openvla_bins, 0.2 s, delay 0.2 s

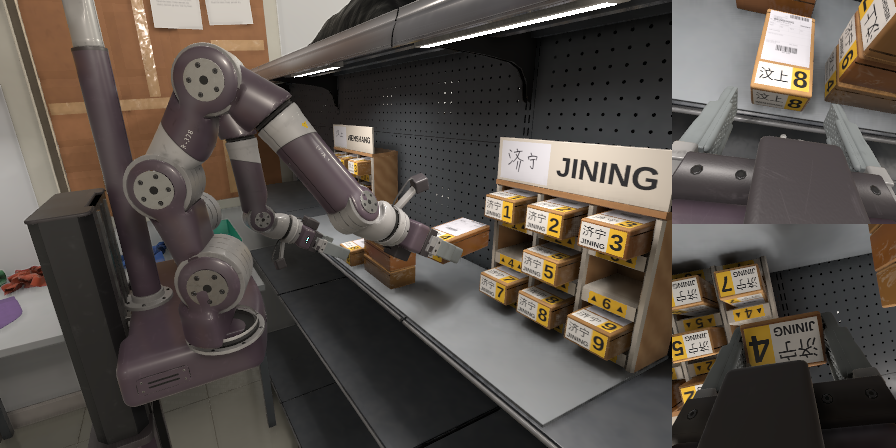R 194 44 730, 75 30 59, -53 -27 80, 73. L -2 61 1005, 80 34 49, 42 26 -87, 91. Base. Camera 423, -6 -95 -31

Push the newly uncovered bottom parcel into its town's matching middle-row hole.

137 128 124 127 133 127 188 128 128 128 128 128 128 247 128 128 128
